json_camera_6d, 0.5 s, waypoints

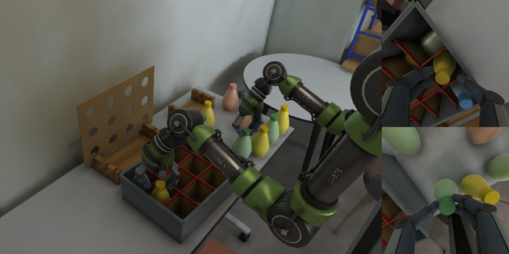R 195 17 1242, -8 78 62, 89 -22 40, 21, tips 0 -18 144, 12 20 146, -12 20 146. L -94 165 1011, -5 78 63, -99 4 -13, 43, tips 0 31 146, 12 -30 146, -12 -30 146. Base. Camera 898, 8 -78 -62
{"right": {"position": [0.195, 0.017, 1.242], "rotation": [-0.447, -0.581, 0.680, 0.891, -0.222, 0.397], "gripper": 0.021, "thumb": [0.000, -0.018, 0.144], "index": [0.012, 0.020, 0.146], "middle": [-0.012, 0.020, 0.146]}, "left": {"position": [-0.094, 0.165, 1.011], "rotation": [0.125, 0.629, -0.768, -0.991, 0.042, -0.127], "gripper": 0.043, "thumb": [0.000, 0.031, 0.146], "index": [0.012, -0.030, 0.146], "middle": [-0.012, -0.030, 0.146]}, "base": [0.000, 0.000, 0.000]}

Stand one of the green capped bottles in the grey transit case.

{"right": {"position": [0.181, -0.058, 1.139], "rotation": [-0.499, -0.562, 0.659, 0.863, -0.257, 0.435], "gripper": 0.006, "thumb": [0.000, -0.007, 0.140], "index": [0.012, 0.010, 0.143], "middle": [-0.012, 0.010, 0.144]}, "left": {"position": [-0.163, 0.185, 0.911], "rotation": [0.058, 0.626, -0.778, -0.996, -0.018, -0.088], "gripper": 0.059, "thumb": [0.000, 0.039, 0.146], "index": [0.012, -0.038, 0.147], "middle": [-0.012, -0.038, 0.147]}, "base": [0.000, 0.000, 0.000]}
